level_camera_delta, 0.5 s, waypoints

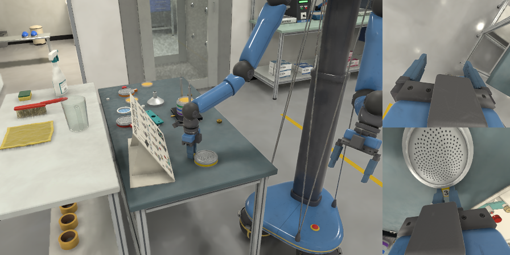R -17 807 1210, 0 100 0, -44 0 -90, 17. L 473 597 785, -33 90 -28, -65 0 76, 93. Base. Camera 822, -1 48 88, 100 2 0

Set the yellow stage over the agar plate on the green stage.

R508402502500566499483 L500500500500500500501 B500500500
